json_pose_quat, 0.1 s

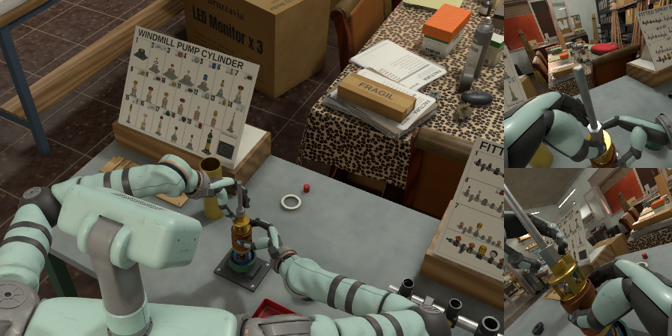R 466 -123 147, 24 95 -22, 97 -24 0, 39, tips 13 15 104, 20 67 105, 6 67 105. L 469 -115 227, -22 -47 -85, -90 43 0, 32, tips 12 -17 104, 20 -62 105, 6 -62 105. Base. Camera -414 -245 1214, 72 8 -69, 10 -100 -1
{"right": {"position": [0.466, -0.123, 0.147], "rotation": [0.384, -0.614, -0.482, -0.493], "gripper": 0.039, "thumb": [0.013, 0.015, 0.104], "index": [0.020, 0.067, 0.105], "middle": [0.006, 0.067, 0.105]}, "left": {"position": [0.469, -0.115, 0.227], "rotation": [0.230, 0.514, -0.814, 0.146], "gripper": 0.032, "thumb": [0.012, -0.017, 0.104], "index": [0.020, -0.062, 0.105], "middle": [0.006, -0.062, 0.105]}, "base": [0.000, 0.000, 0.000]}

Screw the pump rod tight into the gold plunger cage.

{"right": {"position": [0.465, -0.123, 0.147], "rotation": [0.384, -0.615, -0.483, -0.491], "gripper": 0.024, "thumb": [0.014, 0.033, 0.100], "index": [0.019, 0.055, 0.104], "middle": [0.004, 0.056, 0.102]}, "left": {"position": [0.467, -0.118, 0.226], "thumb": [0.013, -0.017, 0.104], "index": [0.020, -0.061, 0.105]}}
